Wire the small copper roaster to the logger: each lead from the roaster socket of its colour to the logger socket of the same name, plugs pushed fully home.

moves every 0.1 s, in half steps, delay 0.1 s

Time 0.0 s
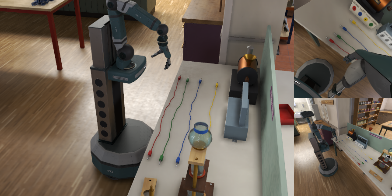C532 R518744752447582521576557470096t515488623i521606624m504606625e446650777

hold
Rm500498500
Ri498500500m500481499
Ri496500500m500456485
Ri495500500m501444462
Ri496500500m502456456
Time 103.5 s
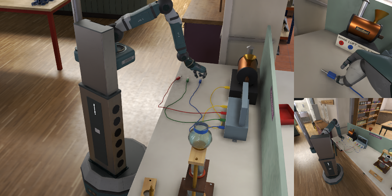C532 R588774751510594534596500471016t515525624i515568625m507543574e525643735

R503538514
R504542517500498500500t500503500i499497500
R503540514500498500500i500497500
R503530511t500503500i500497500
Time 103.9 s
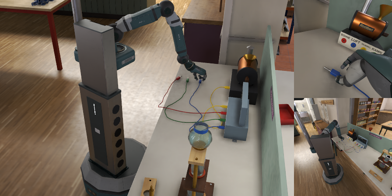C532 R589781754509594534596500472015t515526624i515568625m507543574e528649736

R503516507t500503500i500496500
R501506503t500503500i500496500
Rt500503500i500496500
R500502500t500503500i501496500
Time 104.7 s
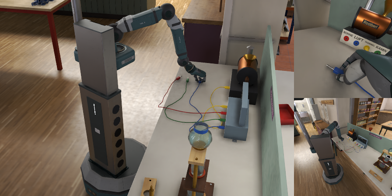C532 R589785755509593534596501473006t515531624i516560626m507543574e529653737

Rt500507498i500493498m500500498
Rt501512497i502491496m500500497
hold
Rt501512497i502491497m500500497
R500500500t501514496i502489496m500500497
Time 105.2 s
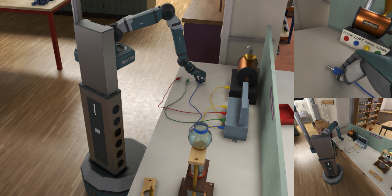C532 R589785755509593534596501473004t516532624i516558625m507544571e529653737

R499488497502504501500t501519494i502483494m500500497
R500476493505508503500t501516495i502485494m500500497
R501468487510514504500t501510497i501490497m500500497
R502466485515520507500t501508498i501492498m500500497
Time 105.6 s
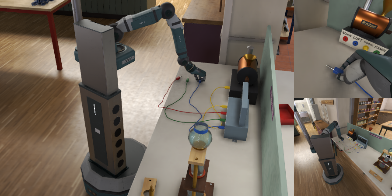C532 R589783755509593536595502470003t515533624i516558625m507544568e528651737

R508470484517526511500m500500497
R511476486519528512500t501508498m500500497
R514482485519530512500i501491497m500501498
R513488487519530512500
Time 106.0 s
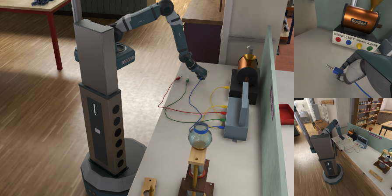C532 R591777752510589545589512455004t515533624i516559626m507544564e526646734

R515492488519530512500
R516494489519530512500
R516496489517530511500
R516498489517530511500
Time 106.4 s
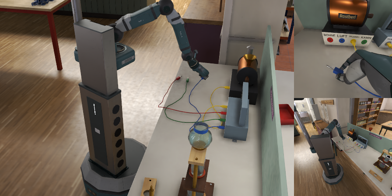C532 R594775750514583554575527440004t515532624i516558626m507545563e526645733

R516500489517532511500
R516500489516532512500
R515500491516532512500
R517502492517532511500
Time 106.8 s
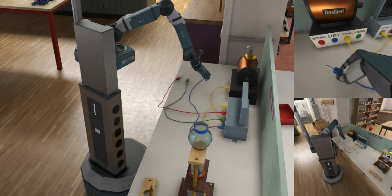C532 R598774748520577560557540429004t515532624i516558626m507545563e527646732

R517504492515532510500
R517504492514532511500
R517502492514532511500
R517502492514532511500
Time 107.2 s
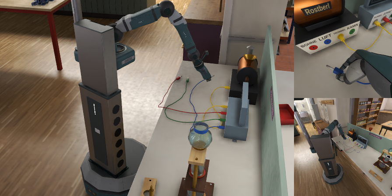C532 R601775747529572563536553423004t515532624i516558626m507545563e527648731

R520504491512532510500m500500499
R520504491512534510500
R520504491512534510500
R521504492512534510500
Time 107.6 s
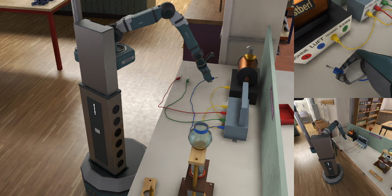C532 R606775746538568562513563423004t515532624i516558626m507545563e528650731

R527506491511534512500
R532508490510532511500
R545510486507526507500
R555512485504518505500t502511497i502490496
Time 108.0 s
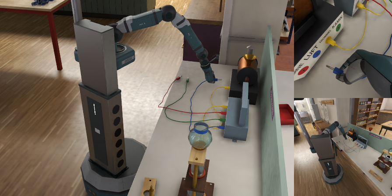C532 R612776744547567557490569428004t515532624i516558626m507545562e530655731

R548508488502510501500t501510497i501491497
R531504491500506500500t502512496i502489496
R515500495t501510497i501491497
Rt501508498i501492497
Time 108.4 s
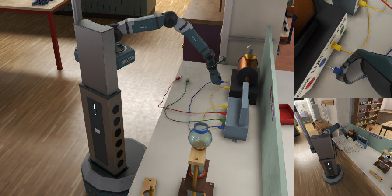C532 R621778741551567554482570431004t515533624i516559625m507545562e532663730

hold
hold
R506498499500502500500
R514498497502506501500
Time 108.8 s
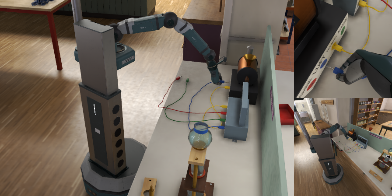C532 R622778741551566554481570431004t515532624i516559625m507545562e532664729

R520498494
R520500494
R515498495
hold
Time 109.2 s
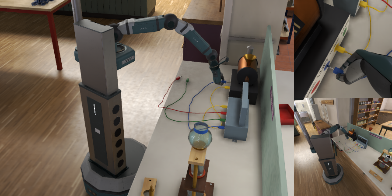C532 R625778740552566553479571432004t515532624i516559625m507545562e533667729

hold
hold
R508498498t501514496i502487496m500500501
R514498497t502520493i503481493
R519498496t502520493i503480492
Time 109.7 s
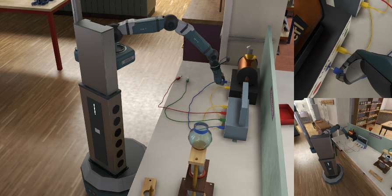C532 R627778739553566553479571432004t515533624i516559625m507545563e533668729

R524496496t503522492i504477490
R525498494t504526489i505472487
R525496494499500497500t505530487i506469484
R528496494t508533484i506465480m500500499
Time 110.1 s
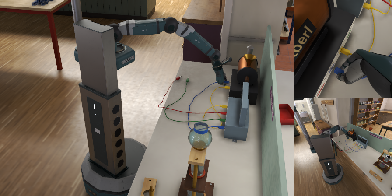C532 R630777739552567553479570432002t513534624i518559626m507545563e534672728

R527496495t509536481i507461477
R521496497t511540477i509459473
hold
hold
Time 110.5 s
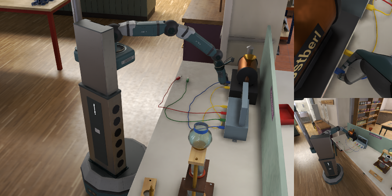C532 R633778738552567553479570432002t511535623i516559625m507545563e534676728

R507498500t511537480i509461476
R502498501t511531485i507467482
R497498501t510524490i505473488
R493500500t509519493i504478491
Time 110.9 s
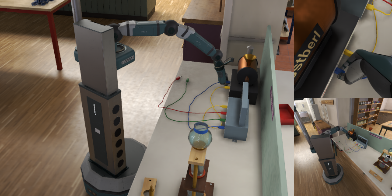C532 R633777738553567553479570432002t512535623i516559625m507545562e534675728

Rt508517494i503481492
Rt506515495i502483493
Rt506514495i502485494
Rt506514496i502487495
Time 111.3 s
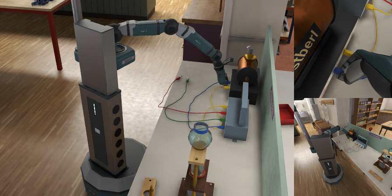C532 R632778738553566553480571432003t514533624i516558625m507545562e534674728

Rt504510497i501490497
R498496499t501504499i500497499
Rt500499500i500501500
R499496497t500497500i500503500
R497496498t500495500i500504500
R490490494498498499500t500492500i499508500m500499505
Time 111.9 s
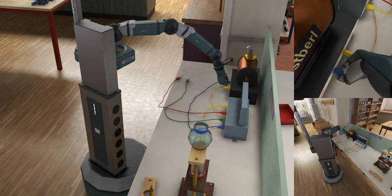C532 R632777738553566553480571432006t514531624i516561626m507545562e534673728

R480484490497492498500t500495500m500499504
R465474485493486496500m499499508
R453466485493480493500t501500500i500501500m499500504
R446466492489472491500
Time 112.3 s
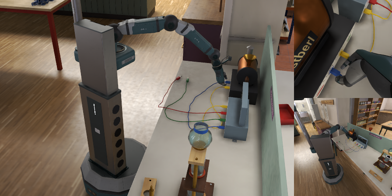C532 R628774736551566554485569430016t514525624i515568626m507543567e533665727

R446474504488466490500m500500502
R448482512488464490500m500500502
R451484519488466490500m500500502
R452486520486466489500m500500502
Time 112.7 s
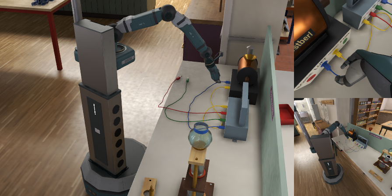C532 R616768736544568559507563423016t515525624i515569626m506543571e529651726

R452488520485464490500m500500502
R451490521485464490500m500500502
R453494522485466490500m500500502
R453498522485466490500m500501502
